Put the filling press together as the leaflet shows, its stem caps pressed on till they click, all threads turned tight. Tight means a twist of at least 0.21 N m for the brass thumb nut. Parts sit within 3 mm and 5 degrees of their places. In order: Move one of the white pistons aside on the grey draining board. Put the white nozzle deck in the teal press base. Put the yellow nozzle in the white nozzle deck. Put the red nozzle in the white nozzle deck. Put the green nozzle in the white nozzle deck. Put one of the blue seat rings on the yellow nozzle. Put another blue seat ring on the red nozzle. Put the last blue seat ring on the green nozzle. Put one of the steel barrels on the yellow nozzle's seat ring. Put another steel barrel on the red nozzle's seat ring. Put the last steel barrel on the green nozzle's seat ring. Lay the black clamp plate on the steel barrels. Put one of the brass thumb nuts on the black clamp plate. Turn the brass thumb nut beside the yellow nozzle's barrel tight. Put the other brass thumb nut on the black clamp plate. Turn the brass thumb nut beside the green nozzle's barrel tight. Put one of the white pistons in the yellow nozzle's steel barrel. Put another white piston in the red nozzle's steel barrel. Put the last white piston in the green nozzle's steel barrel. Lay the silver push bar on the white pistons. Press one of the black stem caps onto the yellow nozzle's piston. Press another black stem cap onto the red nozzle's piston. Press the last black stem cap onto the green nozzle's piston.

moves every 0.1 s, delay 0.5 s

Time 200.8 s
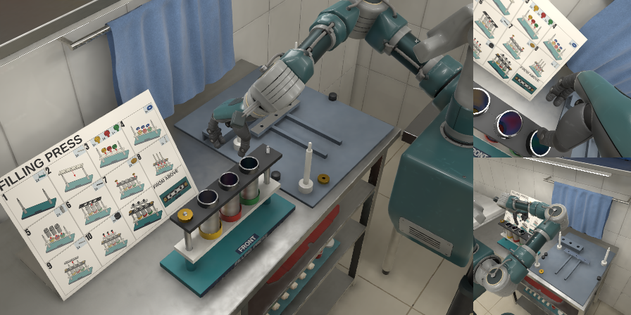C543 R500698471499600500424499565043t515518624i524576625m506576625r490540566l479540559e569646523

R527506542501519499500e530495515
R529507542500519499500e533492514
R532508542500519500500e535498515
R535511537500517499500e534502514
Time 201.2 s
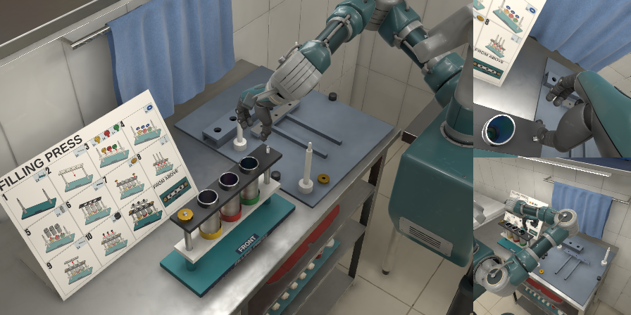C543 R511700486499600500441500581043t515518624i524576625m506576625r490540566l479540559e577646530

R537514531501515499500e533498510
R539518515501514499500e525499507
R540522498501512500500e516501505
R537527483500509500500e504497499
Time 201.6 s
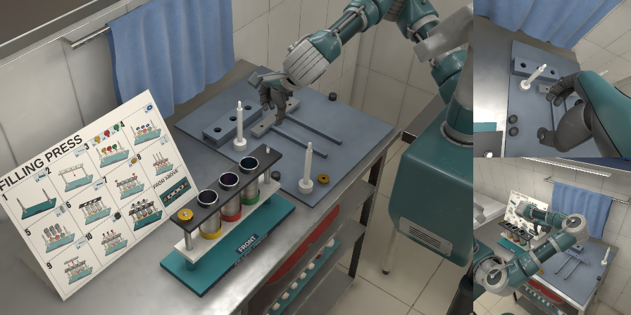C543 R524703507499600500469500595043t515518624i524576625m506576625r490540566l479540559e594645539

R533531473500506499500e492500498
R528537469500503499500e480508497
R523541471
R517545476
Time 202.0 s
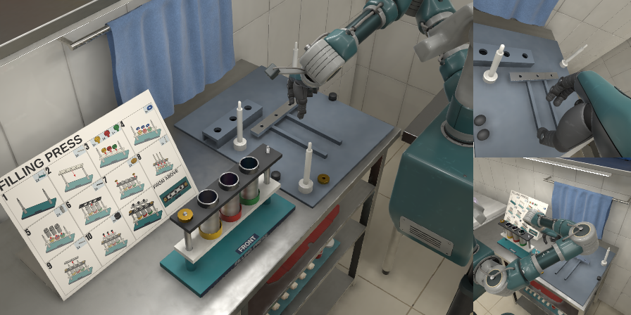C543 R541711515500600500489500599043t515518624i524576625m506576625r490540566l479540559e605645542

R512547481
R507542488
R504532493
R502518497501500500500
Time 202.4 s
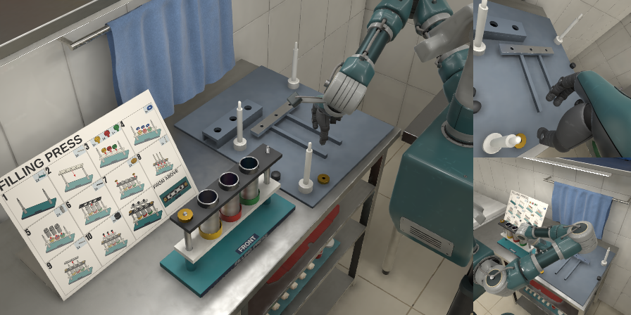C543 R553726504500600500494500600043t515518624i524576625m506576625r490540566l479540559e598647541

Re497502500
hold
hold
hold
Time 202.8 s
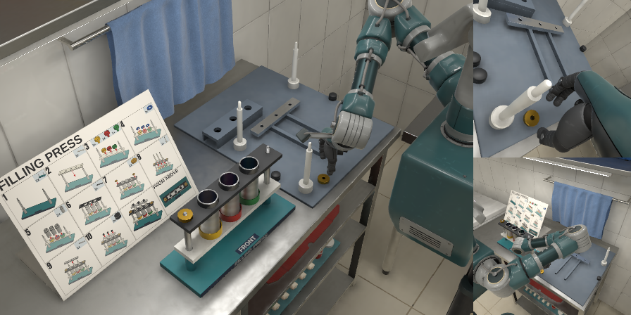C543 R556742499500600500494500600043t515518624i524576625m506576625r490540566l479540559e589657541

hold
R499500499
hold
R499500499
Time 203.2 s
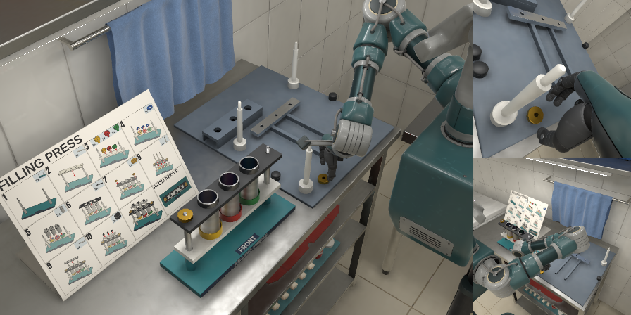C543 R557745499500600500494500600043t515518624i524576625m506576625r490540566l479540559e586660540

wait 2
R497508499
R495516499t500502500i500498500m500497500
R496520499t500504500i500496500m500495500
R498518499i500496500m500495500
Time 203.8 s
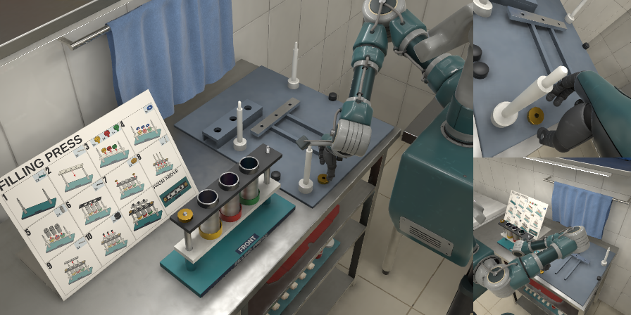C543 R556745499500600500495500600043t515518624i524576625m506576625r490540566l479540559e586660540

R500511499t500503500i500496500m500495500
Rt500503500i500496500m500495500
Ri500496500m500495500
Rt500503500i500496500m500495500
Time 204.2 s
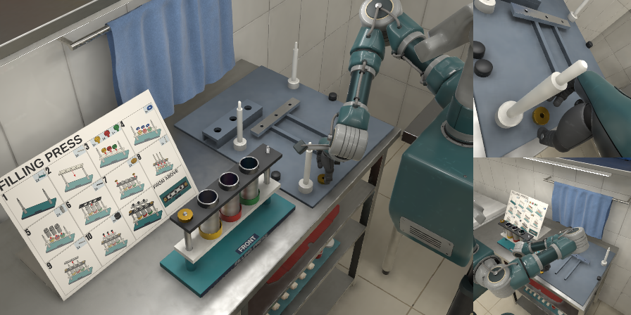C543 R555749499500600500495500600041t515519624i524575625m506575625r490540566l479540559e585663540

Rt500503501i500496501m500495500
Rt500498500i500496500m500500499
Ri500495500m500501499
Rt500503499i500498499m500498499
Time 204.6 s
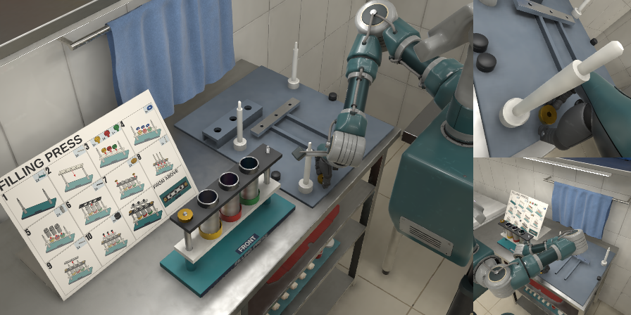C543 R555753499500600500495500600031t515523624i524570625m506568625r490540566l479540559e584667540

Rt501511498i499497499m500494499r500500499l500500499
Rt501517497i499495498m500492498r500500497l500500497
R500499499t501514498i499495499m500494499
R500492499i499494499m499493498r500500497l501500498e502491500
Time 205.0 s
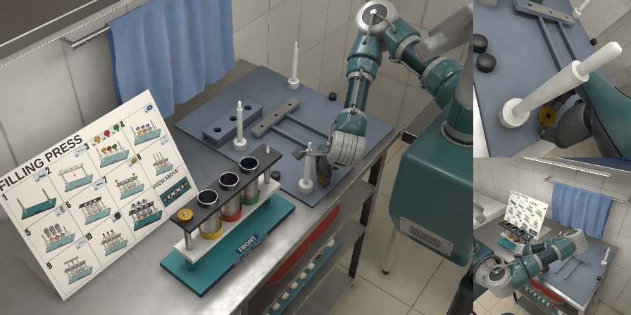C543 R555753499500600500495500600029t515522624i524565626m506566625r490540566l479540559e584667540

R499485502t501513497r500500497l501501498
R495484512i499493498r500500497l501501498
R491487525t501514497m500492497r500500497l500500498
R485488537500496500500t501515496m500491496r500500497l500500498
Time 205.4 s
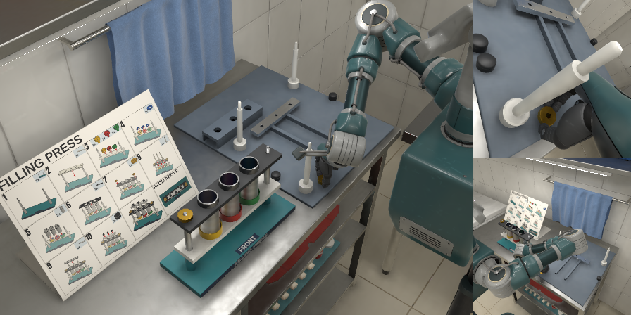C543 R555753499500600500495500600025t515524624i524565625m507565625r490540564l479540557e584667540

R480487544500491500500t501517496i499492498l500500498e539483511
R476482543500488500500t501518495m500491496r500501498l500501498e536481507
R474476535500486500500e529482503
R472467519500484500500l500501499e520481500
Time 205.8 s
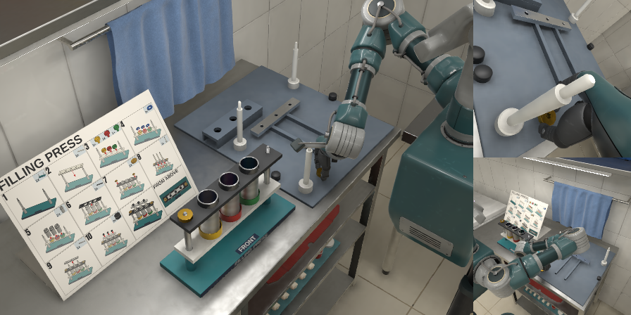C543 R553747505500600500495500600025t515525624i524564626m506565626r490540560l479540554e589661542

R472460504500482500500r499501499l500501499e512479496
R473457491501482501500e507478494
R476457482500481501500e505479493
R479458476500481500500r500502499e502480492
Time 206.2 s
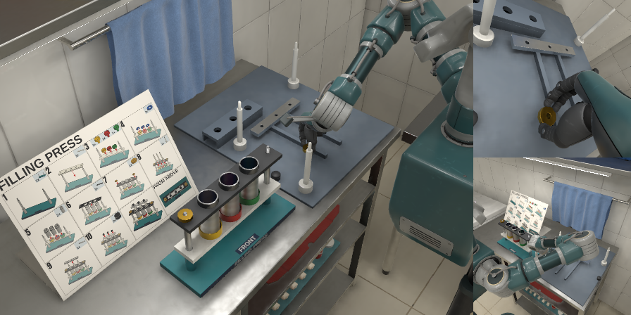C543 R543740522501600500479501598025t516525624i524564626m506564625r491540558l479541552e604653545

R481460472500481500500e500481492
R481463468500481500500e496483491
R481465464500481501500e494484490
R483471457500481500500e488485489
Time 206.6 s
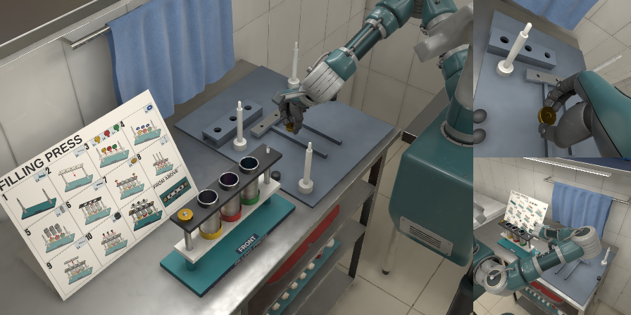C543 R532724520500600500454500589025t516525624i524564626m506565625r490541557l478542551e607644542

R485478450500482500500e482487488
R487486447499484500500e477489486
R489493449499487500500e475491485
R493499460500491500500
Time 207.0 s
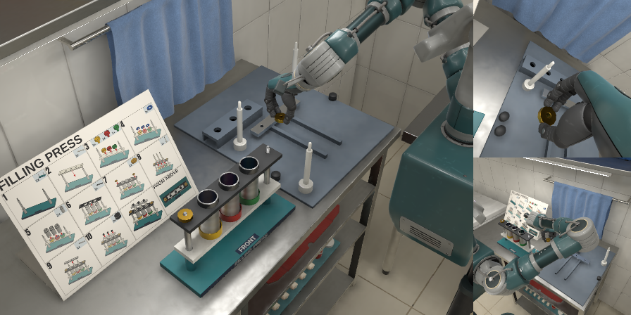C543 R524708507500600500431500573025t516525624i524564626m506565625r490543556l478542551e605636538

R495503473500495501500
R498504487
R500502495499499500500
hold
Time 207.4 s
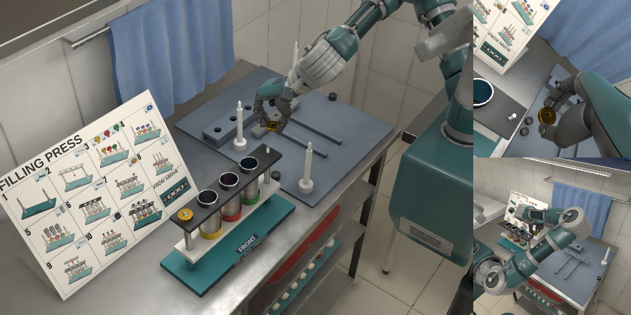C543 R519702489501600500417500556025t516525624i524564626m506565625r490543556l478542551e598632533

R500499499
hold
R499501499t500517496m499490496
R499503500
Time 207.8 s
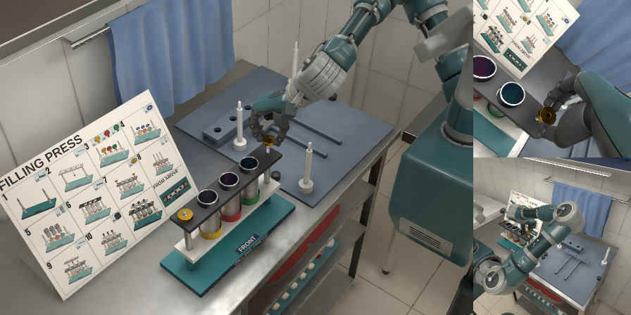C543 R518703480500600500414500551025t516525624i524564626m506565625r490543556l478542551e591630529

R498504500
R498504500
R499504499
R500505499
R501505499
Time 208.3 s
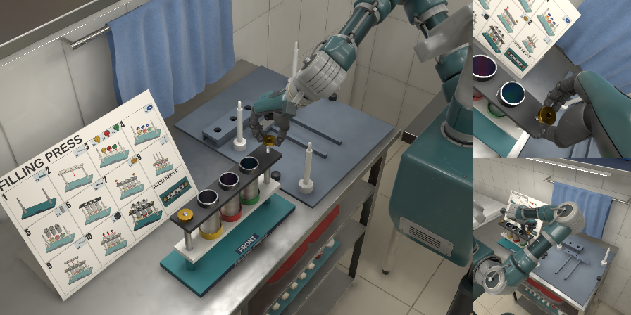C543 R518703480500600500414501550025t515525624i524564626m506565625r490543556l478542551e591631529

R500505499
R500504499
R500504499
R500505499
